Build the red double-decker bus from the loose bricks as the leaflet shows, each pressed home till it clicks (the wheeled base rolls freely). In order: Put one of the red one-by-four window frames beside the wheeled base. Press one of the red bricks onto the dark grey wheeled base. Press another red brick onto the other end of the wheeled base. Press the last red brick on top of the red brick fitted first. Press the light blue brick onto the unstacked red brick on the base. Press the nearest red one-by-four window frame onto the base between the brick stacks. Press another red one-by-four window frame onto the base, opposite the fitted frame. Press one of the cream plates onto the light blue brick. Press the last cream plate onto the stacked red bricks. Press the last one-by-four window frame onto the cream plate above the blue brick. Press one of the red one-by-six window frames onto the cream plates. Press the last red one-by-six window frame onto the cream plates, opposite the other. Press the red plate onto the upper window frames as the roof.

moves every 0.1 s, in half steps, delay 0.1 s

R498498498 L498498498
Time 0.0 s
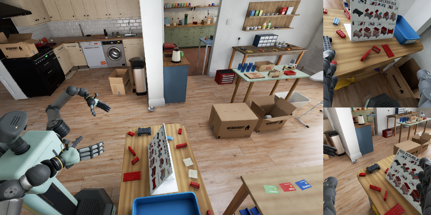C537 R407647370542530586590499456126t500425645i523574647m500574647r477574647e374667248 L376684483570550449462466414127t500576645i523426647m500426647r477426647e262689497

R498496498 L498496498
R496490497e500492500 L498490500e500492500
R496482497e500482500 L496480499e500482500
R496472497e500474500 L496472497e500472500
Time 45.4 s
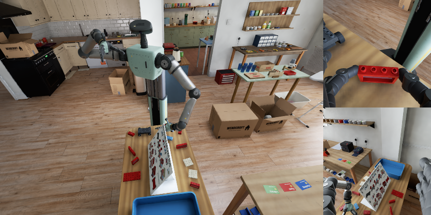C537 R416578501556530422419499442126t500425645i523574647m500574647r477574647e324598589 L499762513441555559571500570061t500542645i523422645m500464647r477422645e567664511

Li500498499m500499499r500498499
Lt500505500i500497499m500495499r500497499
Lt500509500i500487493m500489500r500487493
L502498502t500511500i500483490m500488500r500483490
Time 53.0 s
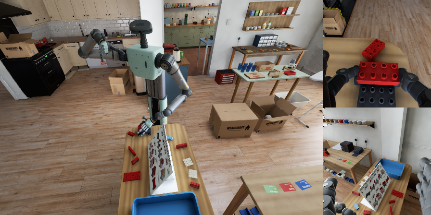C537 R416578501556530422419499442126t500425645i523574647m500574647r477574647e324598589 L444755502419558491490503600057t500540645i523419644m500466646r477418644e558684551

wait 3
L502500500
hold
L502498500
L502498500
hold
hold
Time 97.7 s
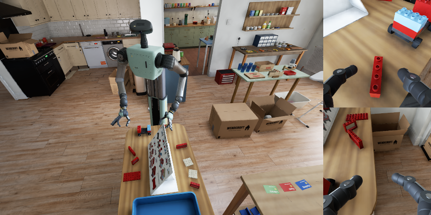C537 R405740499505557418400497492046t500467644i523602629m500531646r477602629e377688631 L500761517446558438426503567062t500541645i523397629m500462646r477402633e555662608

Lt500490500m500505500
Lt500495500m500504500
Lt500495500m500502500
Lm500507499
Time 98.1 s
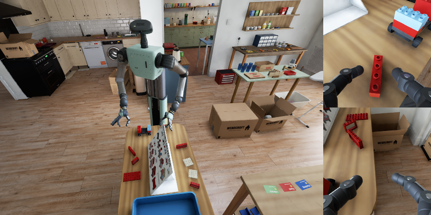C537 R405740499505557418400497492046t500467644i523602629m500531646r477602629e377688631 L500761517446558439426503568044t500532645i523397629m500471646r477402633e555662607

L500502502498500500500t500499500m500501500
L500502502498502502500t500496500m500503500
Lt500495500m500504501
L500500500500500500500
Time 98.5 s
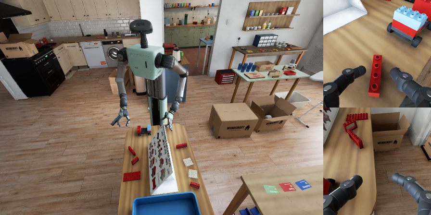C537 R405740500505557418400497492046t500467644i523602629m500531646r477602629e377688631 L499762517445557438427503568038t500530645i523397629m500474646r477402633e555662607

L500500500t500495500m500505500
Lt500495500m500506500
Lt500495500m500506500
Lt500495500m500505500
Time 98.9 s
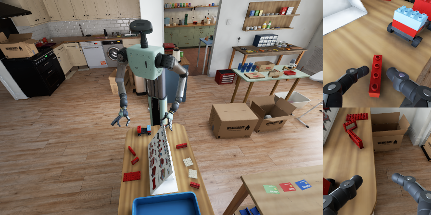C537 R405740499505557418400497492046t500467644i523602629m500531646r477602629e377688631 L499762517446557438427503568026t500524645i523397629m500481647r477402633e555662607

Lt500495500m500506500
Lt500495500m500506500
Lt500495500m500506500
L500496500t500495500m500506500
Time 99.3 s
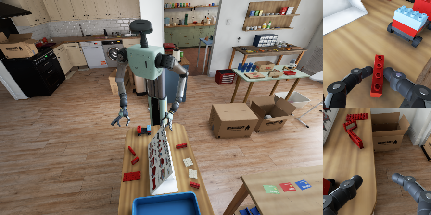C537 R405740499505557418400497492046t500467644i523602629m500531646r477602629e377688631 L499762517446557438427503568015t500519645i523397629m500487647r477402633e555662607

L500474500t500495498m500509496
L498450502500502500500t500486494i500503503m500523488r500498499
L488424498500512500500t500477488i500506505m500536477r500502501
L477408492500524500500t500475486i500507506m500537475r500505504
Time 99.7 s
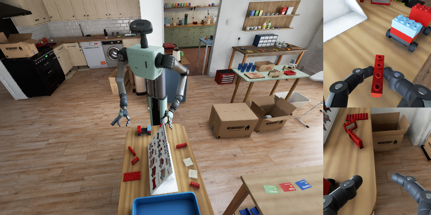C537 R405740499505557418400497492046t500467644i523602629m500531646r477602629e377688631 L499754517445557439428503569010t500517645i523398630m500489646r477401633e556659609

L457414481500532500500t500474487i500506505m500537475r500506505
L436432471500534500500t500475487i500506505r500507505
L425454465500536500500t500476488i500506505m500538475r500506504
L418470462500538500500i500506504
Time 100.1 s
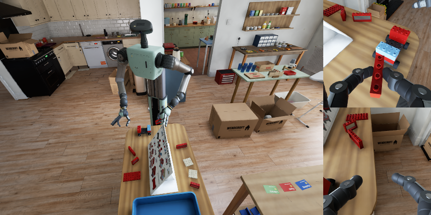C537 R405740500505557418400497492046t500467644i523602629m500531646r477602629e377688631 L488738512432557454446503584009t500516644i523406636m500489646r477409639e567655603

L416486459500538498500
L412496459500536498500
L410504458500534500500
L414510459500532500500
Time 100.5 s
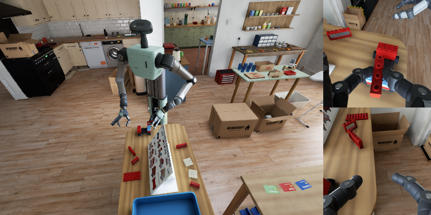C537 R405740499505557418400497492046t500467644i523602629m500531646r477602629e377688631 L469735503422558474471503596009t500516644i523415642m500489646r477415643e571668579

L433518469500522498500
L457524479500512498500
L479522494500506500500
L494514501
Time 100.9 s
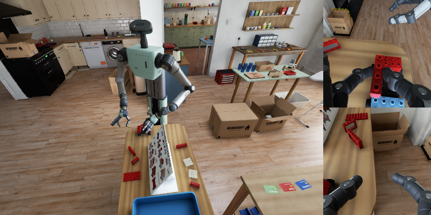C537 R405740499505557418400497492046t500467644i523602629m500531646r477602629e377688631 L456740496420558486485503599009t500516644i523415643m500489646r477415643e565679559

hold
hold
hold
L496504499503496493500
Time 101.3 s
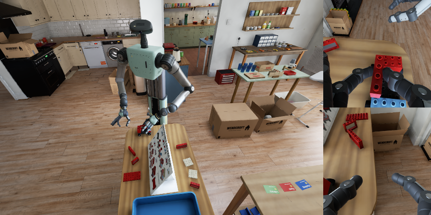C537 R405740499505557418400497492046t500467644i523602629m500531646r477602629e377688632 L455741497420558486485503599009t500516644i523415643m500489646r477415643e564680558

L492510498505494487500
L494510501504496491500
L497508504501498496500
L501508504
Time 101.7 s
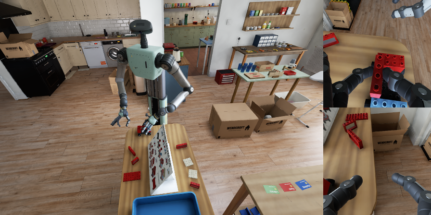C537 R405740499505557418400497492046t500467644i523602629m500531646r477602629e377688631 L454744496424563486483501598009t500516644i523415643m500489646r477415643e562682558

L502506502
L500502502
L498500502
L498500502
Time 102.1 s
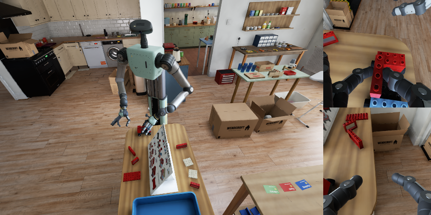C537 R405740499505557418400497492046t500467644i523602629m500531646r477602629e377688631 L454745497424563485483502598009t500516644i523415643m500489646r477415643e561682558

hold
L500502502499500504500
L502504500499500506500
L506510501500500508500
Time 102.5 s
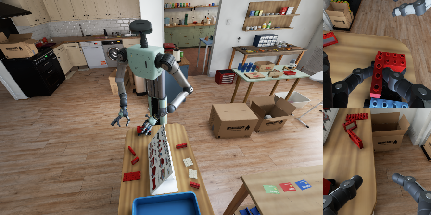C537 R405740499505557418400497492046t500467644i523602629m500531646r477602629e377688631 L454745496423562485482502598009t500516644i523415643m500489646r477415643e561682558

L506512503500500510500
L504516503498500508500
L504520503499500506500
L502522502
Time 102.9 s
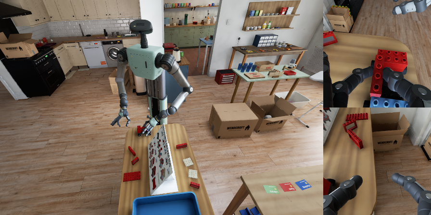C537 R405740499505557418400497492046t500467644i523602629m500531646r477602629e377688631 L455748496420558485482501598009t500516644i523415643m500489646r477415643e561682559

L502518502
L500510502
hold
hold
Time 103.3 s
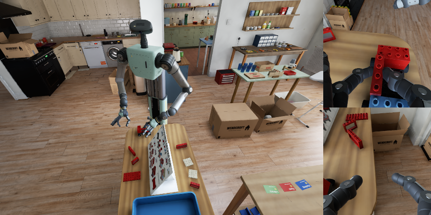C537 R405740499505557418400497492046t500467644i523602629m500531646r477602629e377688631 L455752497419557485482501598009t500516644i523415643m500489646r477415643e559683559

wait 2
L502498502
hold
L502498502
L502498502
hold
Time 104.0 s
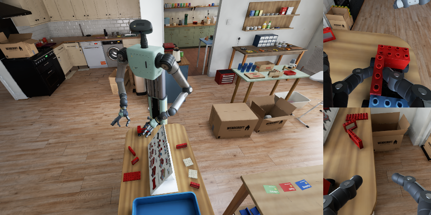C537 R405740499505557418400497492046t500467644i523602629m500531646r477602629e377688631 L455752497419557485482501598009t500516644i523415643m500489646r477415643e559683559

hold
hold
L500500502
L499502504
L499502504
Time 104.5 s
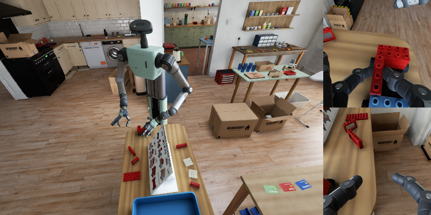C537 R405740499505557418400497492046t500467644i523602629m500531646r477602629e377688631 L455752497419557485482501598009t500516644i523415643m500489646r477415643e559683559

L502502502
L502504502
L502504502
L500502502
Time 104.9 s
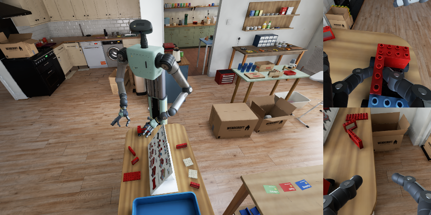C537 R405740499505557418400497492046t500467644i523602629m500531646r477602629e377688631 L455753497419557485482501598009t500516644i523415643m500489646r477415643e559683559

hold
hold
hold
L502506502
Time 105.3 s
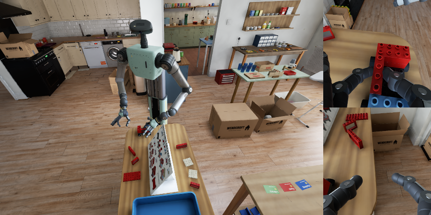C537 R405740499505557418400497492046t500467644i523602629m500531646r477602629e377688631 L455753497419557485482501598009t500516644i523415643m500489646r477415643e559683559

L504510503
L504514503
L504518503
hold
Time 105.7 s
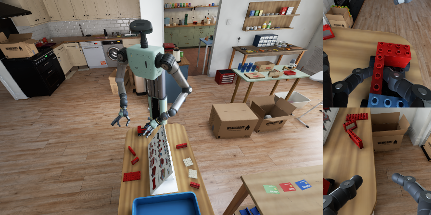C537 R405740499505557418400497492046t500467644i523602629m500531646r477602629e377688631 L455754497419556485482501598009t500516644i523415643m500489646r477415643e559683559

hold
L502506502
L502500502
L500500502
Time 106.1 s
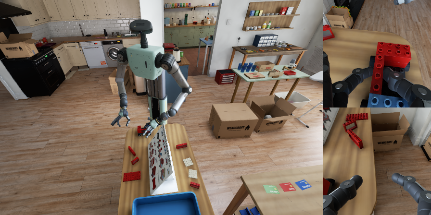C537 R405740499505557418400497492046t500467644i523602629m500531646r477602629e377688631 L455754497419556485482501598009t500516644i523415643m500489646r477415643e559683559

L500500502
hold
hold
hold
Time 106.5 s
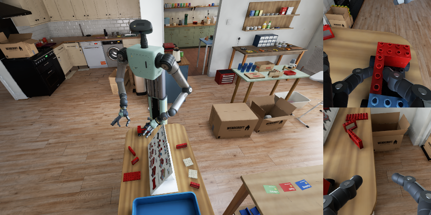C537 R405740499505557418400497492046t500467644i523602629m500531646r477602629e377688631 L455754497419557485482501598009t500516644i523415643m500489646r477415643e559683559

hold
Lt500487495i500498499m500521489r500498499
L500498502t500499500i500499500m500501500r500499500
L500496502t500501500m500499500
L502496502498500500500
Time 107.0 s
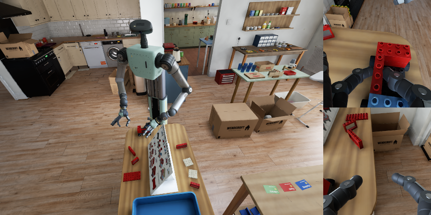C537 R405740499505557418400497492046t500467644i523602629m500531646r477602629e377688631 L455754497419557485482501598011t500516644i523415642m500488647r477415643e559683559

L502492502t500501499i500501500m500500499r500501500
L500486502i500499500m500500499r500499500
L500470498t500505500i500497498m500495500r500497498
L498454489500500498500t500510501i500489493m500488500r500489493
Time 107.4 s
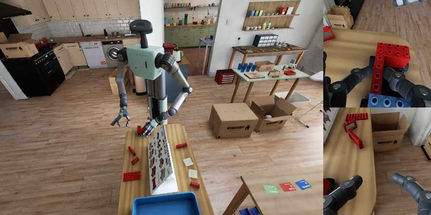C537 R405740499505557418400497492046t500467644i523602629m500531646r477602629e377688631 L455753497419557485482501598015t500518644i523416643m500486647r477416643e559683560

L492456458502494492500t500513501i500489492m500486500r500489492
L486468424503484486500i500487490r500487490
L482480405503478482500t500506500r500491493
L481488400504476478500t500502500i500492493m500498500r500492493
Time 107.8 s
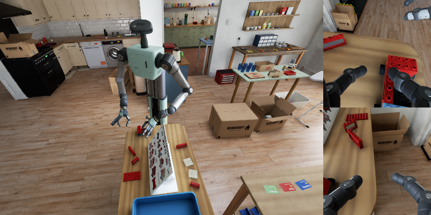C537 R405740499505557418400497492046t500467644i523602629m500531646r477602629e377688631 L454745488423561481477501597037t500528645i523406636m500474647r477406636e559684555

L482492405507474477500i500493494r500493494
L483494411507474477500t500499500i500496496r500497497
L484496415508474477500i500496496
L484498415508472477500i500498498
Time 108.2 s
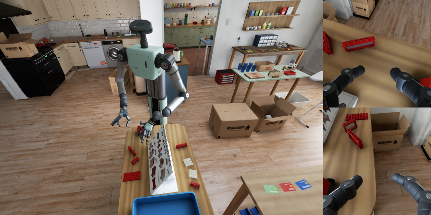C537 R405740499505557418400497492046t500467644i523602629m500531646r477602629e377688631 L450743466439574471460502592041t500530645i523399631m500472647r477398630e548689541

L484500413510472478500r500499499
L484504413512472478500
L483506411512474478500
L481510409512474480500
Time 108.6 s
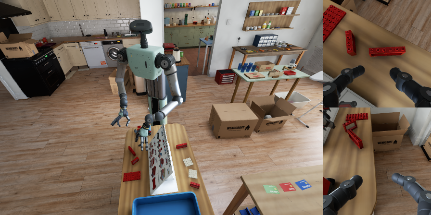C537 R405740499505557418400497492046t500467644i523602629m500531646r477602629e377688632 L447744447459585468442503582040t500530645i523397629m500472647r477398629e531691525

L482518405514474482500
L485530411513476484500
L490536437508484489500
L496538467503490493500e473474458
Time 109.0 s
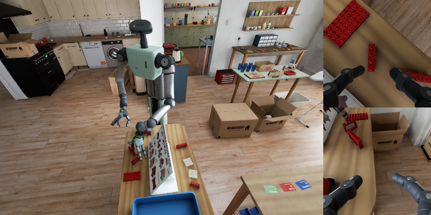C537 R405740499505557418400497492046t500467644i523602629m500531646r477602629e377688632 L443749427477593471429504570040t500530645i523397629m500472647r477397629e512686508

L500524490
hold
hold
L502498502500500500500
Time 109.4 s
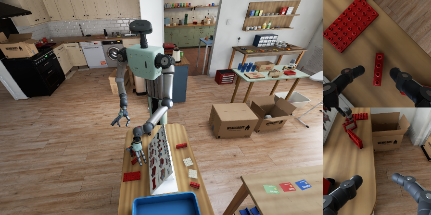C537 R405740499505557418400497492046t500467644i523602629m500531646r477602629e377688632 L442755422482594472426505567040t500530645i523397629m500472647r477397629e509682503

hold
hold
L500498502e505490487
Le511482476
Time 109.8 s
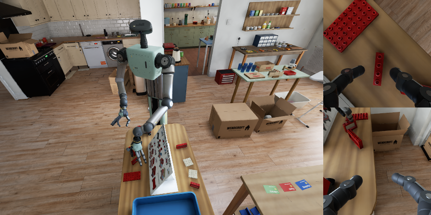C537 R405740499505557418400497492046t500467644i523602629m500531646r477602629e377688632 L442755422482594472426505567040t500530645i523397629m500472647r477397629e509682503

L502498502e514478472
L501500504m500501500e512478472
L499508504500502502500t500496500m500504500e506486479
L499522506t500495500m500505500e502496492
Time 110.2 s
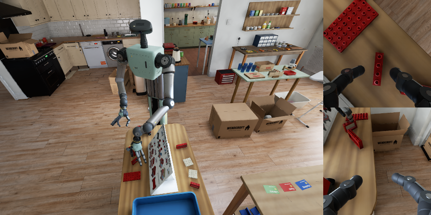C537 R405740499505557418400497492046t500467644i523602629m500531646r477602629e377688632 L442755422482594472426506567040t500530645i523397629m500472647r477397629e512678498

L497528506500502502500m500505500
L498524502t500495500m500505500
L500516502t500496500m500505500
L500506502t500496500m500505500
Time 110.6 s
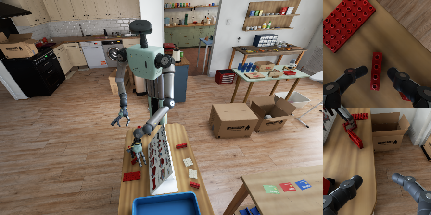C537 R405740499505557418400497492046t500467644i523602629m500531646r477602629e377688632 L442760423480594472427505568030t500525645i523397629m500478647r477397629e512678497

L502502502t500496500m500505500
Lt500496500m500505500
Lt500496500m500505500
Lt500496500m500505500
